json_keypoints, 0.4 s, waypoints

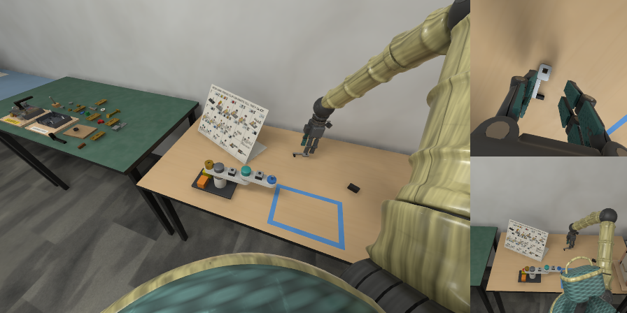R 686 -579 78, 0 1 -100, -95 31 0, 47. Base. Head -16 45. Camera 129 -24 695, 68 -19 -71, -27 -96 0
{"arm": {"points": [685.6, -581.0, 198.3, 717.5, -589.8, 78.2, 653.7, -568.7, 78.5]}, "base": [0.0, 0.0, 0.000], "head": [-0.278, 0.786]}

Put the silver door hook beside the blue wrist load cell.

{"arm": {"points": [694.7, -593.5, 171.1, 727.4, -603.2, 51.2, 663.4, -582.6, 50.9]}, "base": [0.0, 0.1, 0.000], "head": [-0.276, 0.786]}
